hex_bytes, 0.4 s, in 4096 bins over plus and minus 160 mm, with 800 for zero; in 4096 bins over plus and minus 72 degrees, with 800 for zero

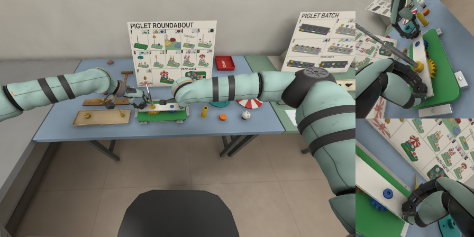R 18 461 375, 1 100 -1, 6 1 100, 20, tips 13 23 104, 20 56 105, 5 56 105. L -173 462 368, 0 100 0, -89 0 -45, 19, tips 12 -24 104, 20 -56 105, 5 -56 105. Base. Head 1 46. Camera 517, 0 84 54, 100 0 0

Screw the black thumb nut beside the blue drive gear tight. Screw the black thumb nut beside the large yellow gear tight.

8007FE80380580A71FBBF7EA76C82481287881F80B868827803802808802806720C057F58AD82F81178F81A7FD7A1827800800800800800
